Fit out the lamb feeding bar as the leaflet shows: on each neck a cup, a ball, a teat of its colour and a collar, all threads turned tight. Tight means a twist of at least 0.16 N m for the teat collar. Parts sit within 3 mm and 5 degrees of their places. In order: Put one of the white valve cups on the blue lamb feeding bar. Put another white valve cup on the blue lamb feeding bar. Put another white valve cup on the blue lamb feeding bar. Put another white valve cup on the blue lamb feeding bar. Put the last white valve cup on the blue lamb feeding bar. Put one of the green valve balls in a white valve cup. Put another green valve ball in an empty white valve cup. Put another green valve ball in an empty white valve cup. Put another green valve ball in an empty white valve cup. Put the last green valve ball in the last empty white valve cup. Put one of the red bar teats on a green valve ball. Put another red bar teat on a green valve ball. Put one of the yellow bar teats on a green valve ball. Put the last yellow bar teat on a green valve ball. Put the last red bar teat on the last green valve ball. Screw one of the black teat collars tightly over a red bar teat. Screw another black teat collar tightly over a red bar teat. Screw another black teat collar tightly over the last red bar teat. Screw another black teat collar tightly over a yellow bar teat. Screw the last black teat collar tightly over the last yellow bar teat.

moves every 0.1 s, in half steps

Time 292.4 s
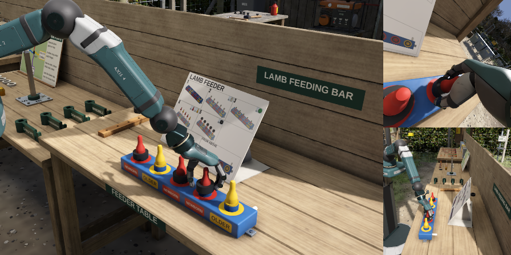C524 R511649490501600500600499492057t515509625i524582626m507582626e421532493

R482498482500504500500t500498500i499507499m500508499
R484500468500506500500t500501500i499503500m500502500
R479500464500506500500m500498500
R478500470500506502500i499497501
R504498481i499495501
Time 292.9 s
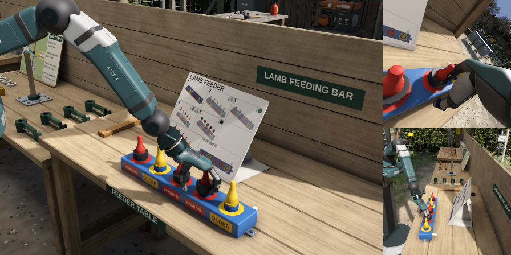C524 R506649483501600500599499488066t515508625i524591625m507587625e420529490

R537500491500500500500i500494500
R557500501
R556502509500498500500
R525500521500496500500
R496498533500494498500
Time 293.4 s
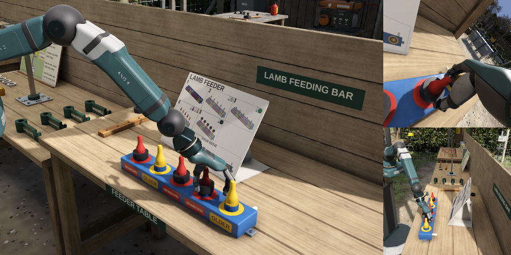C524 R516649484500600500599500489065t512506624i523585625m507586625e423536491

R491498543500492498500
R500500546500492500500t505504500
R515500542500494500500
R521498536500494500500t505507500
R495498525t503508500
